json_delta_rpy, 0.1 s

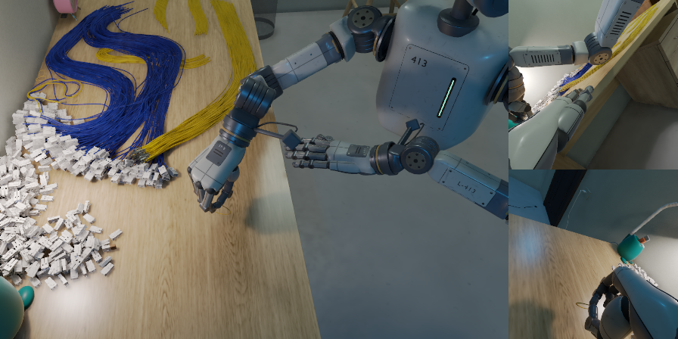R 585 -182 745, 15 -1 -99, 99 -1 15, 0, tips 17 38 106, 20 47 107, 7 45 63, -10 43 56, -22 42 51. L 330 -86 686, 9 -34 -94, -23 91 -35, 29, tips 55 -104 74, 27 -144 97, 4 -153 102, -18 -145 98, -40 -123 85. Camera 936 192 1418, -52 -42 -74, -63 78 0

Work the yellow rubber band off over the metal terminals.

{"right": {"position": {"x": 4.4, "y": 3.4, "z": -8.6}}, "left": {"position": {"x": 5.6, "y": 20.9, "z": -0.3}, "rotation": {"roll": -0.2, "pitch": 0.2, "yaw": 1.3}, "ring": {"ring_x": -0.5, "ring_y": 1.0, "ring_z": 0.5}}}
